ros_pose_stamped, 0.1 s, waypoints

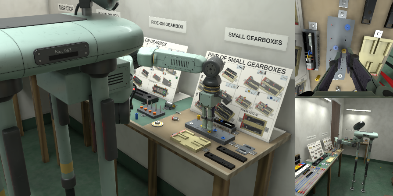R 643 -72 53, 0 0 -100, -99 -13 0, 13. Base. Camera -285 -774 628, 60 71 -37, 76 -65 -1
pose: {position: {x: 0.6434, y: -0.0718, z: 0.0526}, orientation: {x: 0.750, y: -0.661, z: 0.001, w: 0.001}}
gripper: {position: 0.0127}
base: {forward: 0.0000, left: 0.0000, turn_left: 0.000}

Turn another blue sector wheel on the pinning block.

pose: {position: {x: 0.6433, y: -0.0727, z: 0.0581}, orientation: {x: 0.803, y: -0.596, z: 0.001, w: 0.001}}
gripper: {position: 0.0140}
base: {forward: -0.0005, left: 0.0001, turn_left: 0.001}
